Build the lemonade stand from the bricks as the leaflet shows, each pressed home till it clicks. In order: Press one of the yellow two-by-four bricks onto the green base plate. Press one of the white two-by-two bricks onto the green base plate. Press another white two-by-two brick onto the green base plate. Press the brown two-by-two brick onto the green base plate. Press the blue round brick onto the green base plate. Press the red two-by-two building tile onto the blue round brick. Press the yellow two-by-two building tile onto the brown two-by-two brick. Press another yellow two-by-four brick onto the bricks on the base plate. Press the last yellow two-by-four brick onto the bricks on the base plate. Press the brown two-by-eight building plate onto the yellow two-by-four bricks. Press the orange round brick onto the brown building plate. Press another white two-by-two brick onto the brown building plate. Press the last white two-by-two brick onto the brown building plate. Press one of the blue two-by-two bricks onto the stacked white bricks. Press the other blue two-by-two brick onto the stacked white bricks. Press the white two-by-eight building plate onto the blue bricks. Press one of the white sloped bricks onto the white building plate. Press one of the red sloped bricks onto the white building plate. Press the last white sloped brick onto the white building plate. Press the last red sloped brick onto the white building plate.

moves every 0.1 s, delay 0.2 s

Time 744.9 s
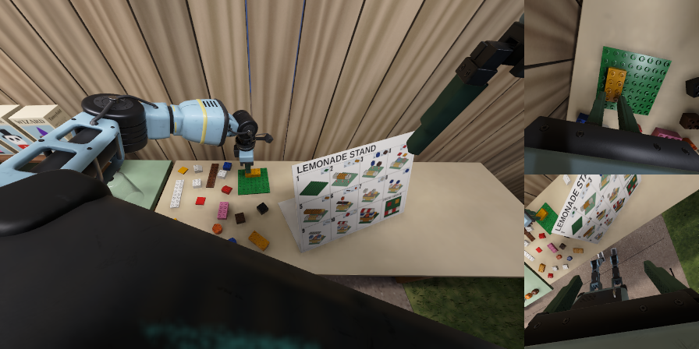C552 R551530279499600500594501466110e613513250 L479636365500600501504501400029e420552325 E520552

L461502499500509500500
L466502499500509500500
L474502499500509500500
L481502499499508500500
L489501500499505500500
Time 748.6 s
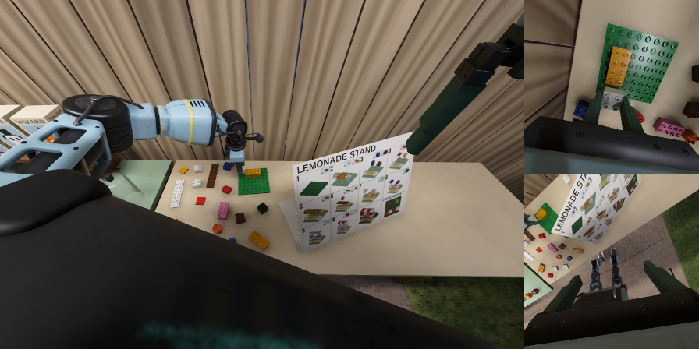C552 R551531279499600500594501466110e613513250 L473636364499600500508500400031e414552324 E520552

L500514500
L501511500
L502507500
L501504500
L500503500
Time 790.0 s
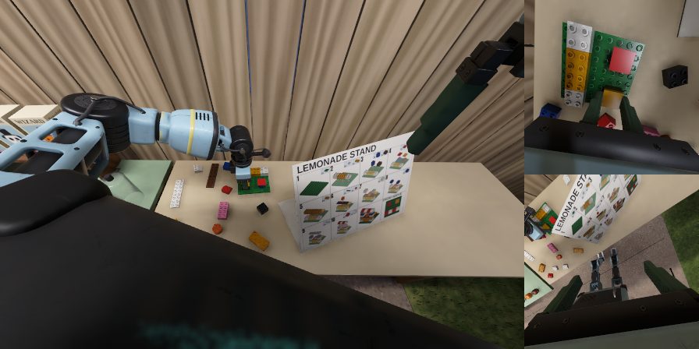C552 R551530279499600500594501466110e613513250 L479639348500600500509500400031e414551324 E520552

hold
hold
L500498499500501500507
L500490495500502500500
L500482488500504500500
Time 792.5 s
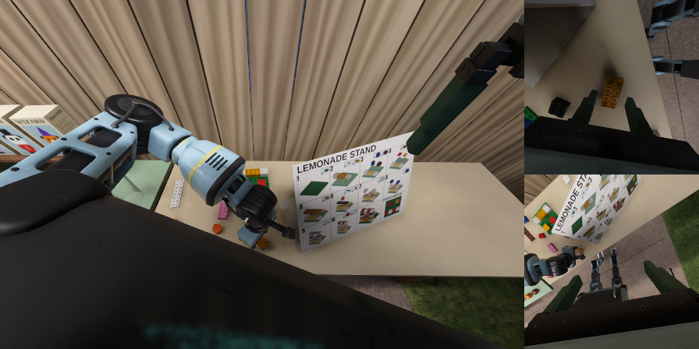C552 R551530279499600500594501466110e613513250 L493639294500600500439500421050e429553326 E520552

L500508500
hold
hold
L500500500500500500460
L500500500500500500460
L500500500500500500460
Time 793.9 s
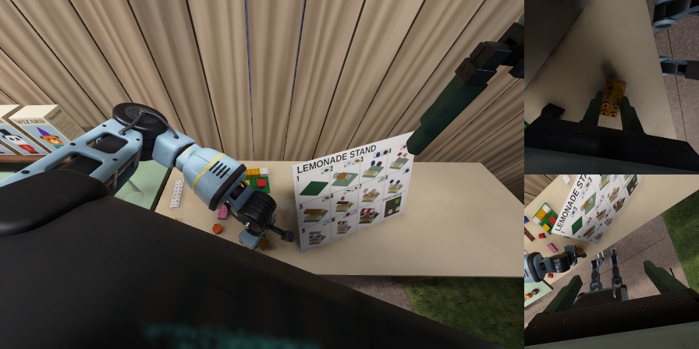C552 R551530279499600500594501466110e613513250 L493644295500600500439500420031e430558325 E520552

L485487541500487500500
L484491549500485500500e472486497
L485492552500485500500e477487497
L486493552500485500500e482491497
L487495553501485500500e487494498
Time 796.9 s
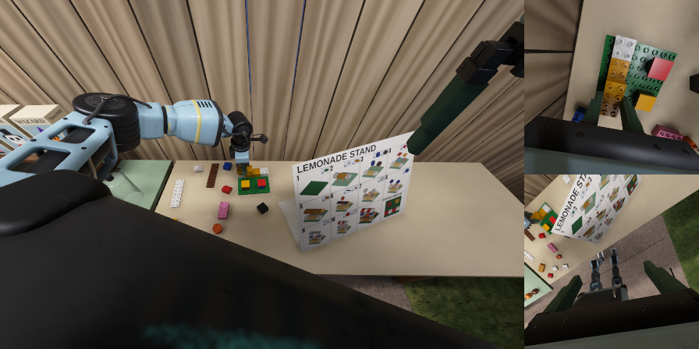C552 R551530279499600500594501466110e613513251 L477637364500600501509501400031e418551326 E520552

L500505500
L500504500
hold
hold
L500504500500500500512
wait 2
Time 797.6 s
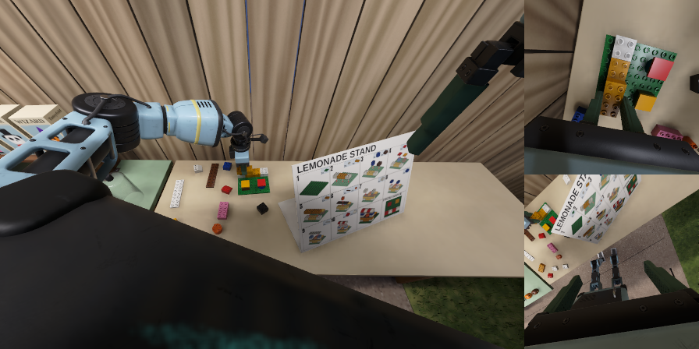C552 R551530279499600500594501466110e613513251 L477637364500600501509501400031e418551325 E520552

hold
L500494500
L500486500e498489501
L500483500
L500488500
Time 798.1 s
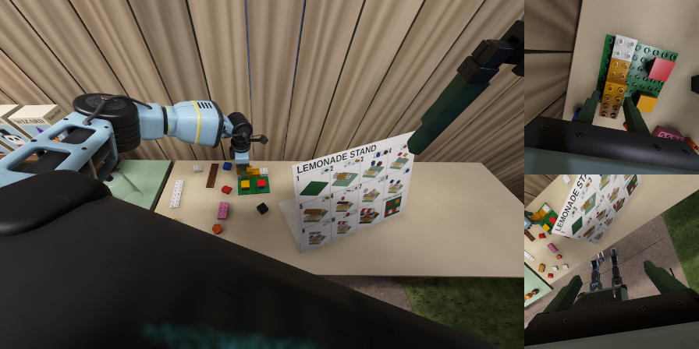C552 R551530279499600500594501466110e613512250 L477637364499600500509501400043e418551325 E520552

L501494500
hold
L500500500
L500501500499500500471
hold
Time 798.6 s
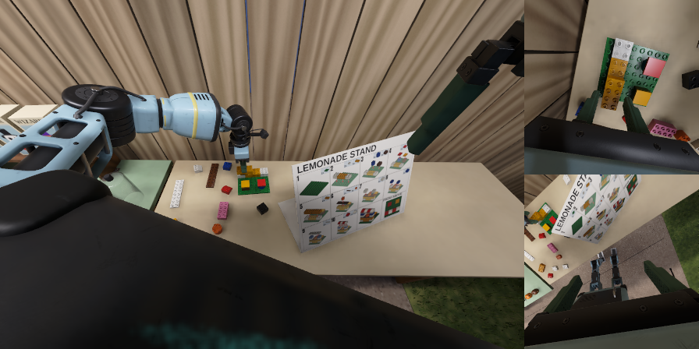C552 R551530279499600500594501466110e613512250 L477631364500600501510501400043e417548325 E520552

L500500500500500500500
hold
hold
hold
L500501500
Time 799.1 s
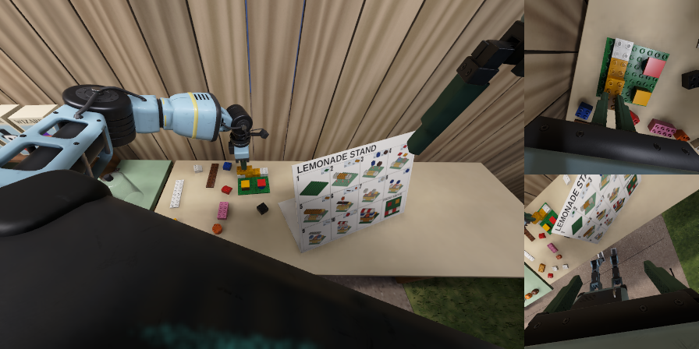C552 R551530279499600500594501466110e613512250 L477631364500600500510500400014e417548325 E520552

L500503500
L500505500
L500506500
L500507500
L500508500
L500511500
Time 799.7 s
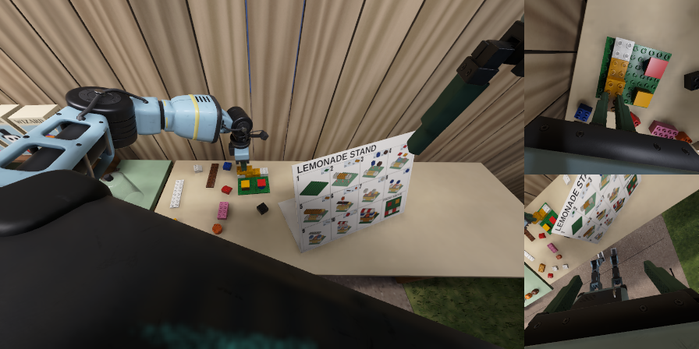C552 R551530279499600500594501466110e613512250 L477633364500600500510500400014e418549325 E520552

L500514500
L500517500
L500516500
hold
L500513500
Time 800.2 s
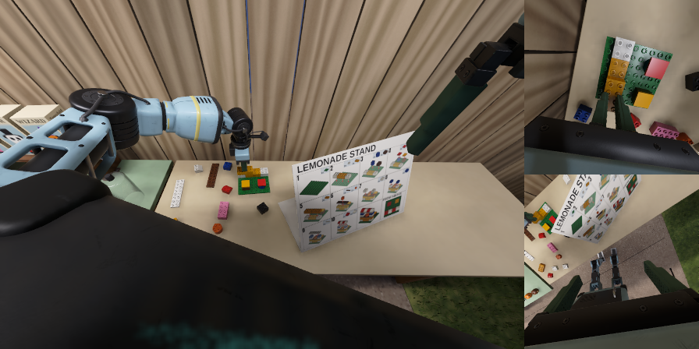C552 R551530279499600500594501466110e613513251 L477634365500600500510500400014e418550326 E520552

L500509500
L500505500
L500502500
L500501500
hold
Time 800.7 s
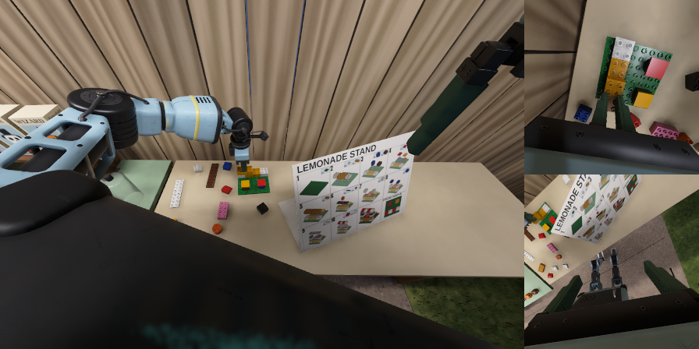C552 R551530279499600500594501466110e613513251 L477634364500600500510500400014e418549325 E520552

hold
hold
L494494494500499500500
L486489487500497500536
L476491479500495500500
L468497471500494500500
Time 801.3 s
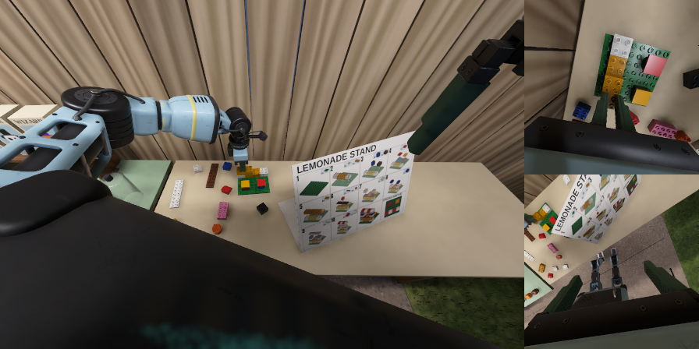C552 R551530279499600500594501466110e613512250 L476633363500600500510500401014e416549325 E520552

L463501466500494500500
L463503466499494500500e459495481
L462504465499494500500e461496479
L463504466500494500500e461497476
L462506465499493500500
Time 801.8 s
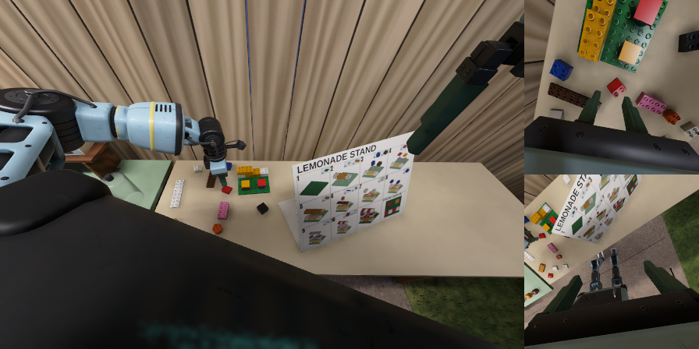C552 R551530279499600500594501466110e613513251 L457631346500600501522501402046e395546318 E520552

L462505466499493500500
L462505465499494500500
L462504465500494500500
L462505465500494500500
L463505466499493500500
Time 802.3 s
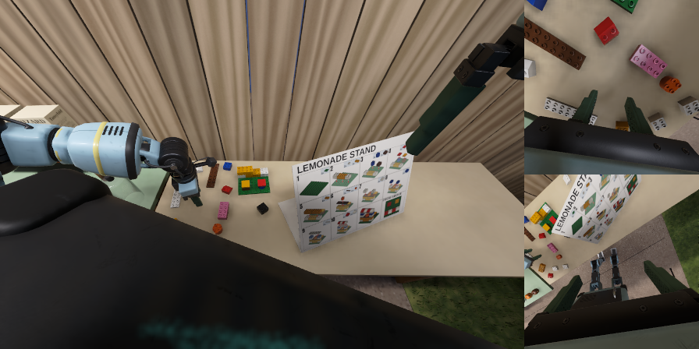C552 R551531279499600500594501466110e613513250 L437634327501600500533500406050e374545302 E520552

L465504467499493501500
L469504471500494501500
L475503477500494500500
L482502484499494500500
L491502491499496500500
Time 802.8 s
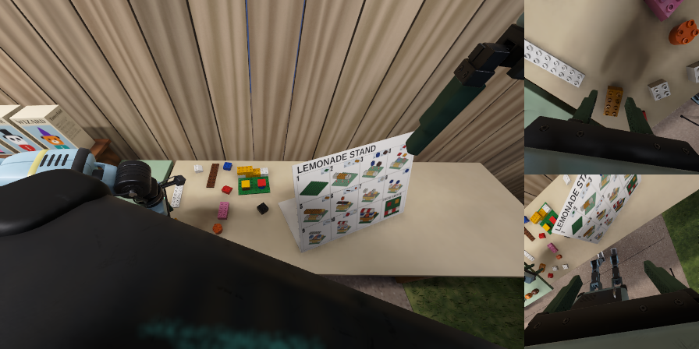C552 R551531279499600500594501466110e613513251 L419636311500600501544500410050e359544280 E520552

hold
L500500500
hold
L500502500
L500510500
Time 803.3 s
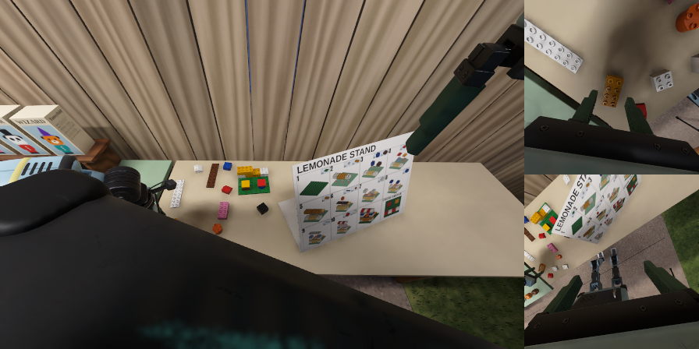C552 R551531279499600500594501466110e613513250 L414636306500600500549500413050e356543274 E520552

L500518500
L500518501
L500514500
hold
L500502500
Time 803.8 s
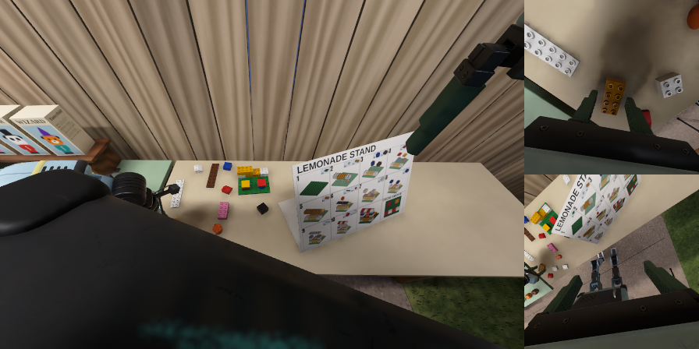C552 R551531279499600500594501466110e613513250 L414642306500600500549500413050e357545277 E520552

hold
L500500500500500500460
L500500500500500500460
L500500500500500500460
L500500500500500500469
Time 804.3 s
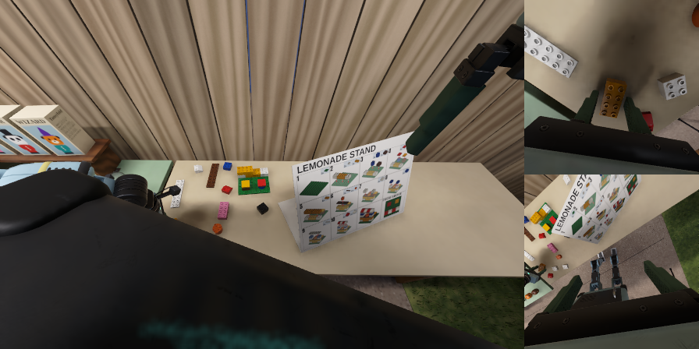C552 R551531279499600500594501466110e613513250 L414644306500600500549500413039e358545278 E520552

hold
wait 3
L503490502500501500500
L508481506
L520482515500503500500
L532488524500505500500
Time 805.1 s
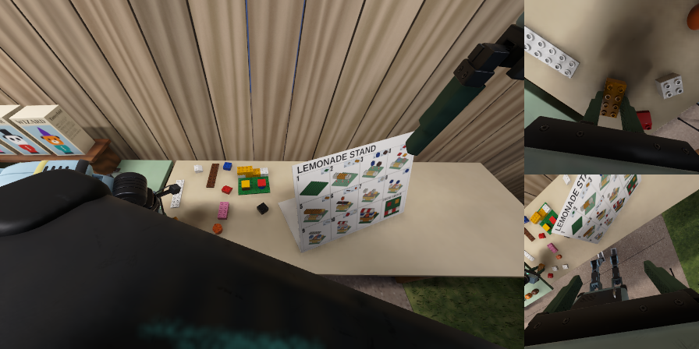C552 R551531279499600500594501466110e613513250 L415643307500600500548500412031e358545278 E520552

L539492530500506501500e526501546
L541493531500506500500
L541492531501506500500
L540492529500505500500
L540493530500505500500
